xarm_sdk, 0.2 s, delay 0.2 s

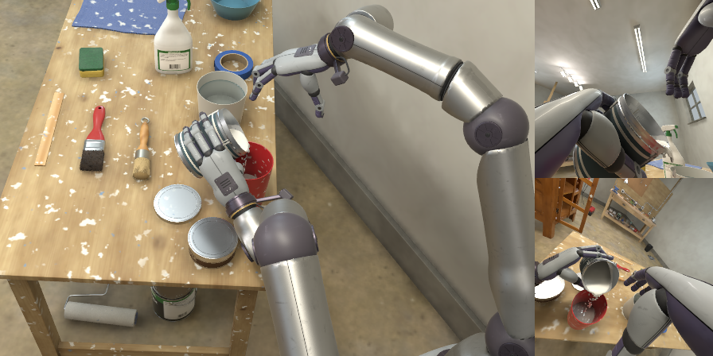R 640 -198 289, 0 0 -100, 85 52 0, 106, tips 16 -20 132, 29 122 133, 5 123 134, -18 124 129. L 696 -58 206, 88 -40 -25, -42 -40 -82, 104, tips 16 9 136, 28 -115 137, 5 -108 138, -17 -110 134. Camera 27 470 1108, 44 -47 -76, -63 -77 11
right.set_servo_cartesian([639.8, -197.7, 289.4, 179.9, 0.0, 121.6])
right.set_gripper_position(850)
right.move_thumb(16.4, -19.9, 131.6)
right.move_index(29.2, 122.3, 132.6)
right.move_middle(5.5, 123.5, 133.7)
right.move_ring(-18.4, 123.7, 129.1)
left.set_servo_cartesian([695.9, -58.3, 206.1, -107.0, -31.3, -105.5])
left.set_gripper_position(833)
left.move_thumb(15.8, 9.0, 136.3)
left.move_index(28.4, -114.5, 137.2)
left.move_middle(5.5, -107.6, 138.2)
left.move_ring(-17.1, -110.0, 134.1)

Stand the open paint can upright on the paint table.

right.set_servo_cartesian([639.7, -197.4, 289.3, 179.9, 0.0, 121.6])
right.set_gripper_position(848)
right.move_thumb(16.5, -19.5, 131.7)
right.move_index(29.0, 121.7, 133.0)
right.move_middle(5.5, 122.9, 133.9)
right.move_ring(-18.2, 122.8, 129.7)
left.set_servo_cartesian([695.9, -57.3, 205.7, -107.7, -34.1, -105.2])
left.set_gripper_position(714)
left.move_thumb(18.0, -32.3, 139.0)
left.move_index(26.6, -90.6, 141.7)
left.move_middle(5.5, -89.1, 137.1)
left.move_ring(-17.0, -106.0, 134.6)
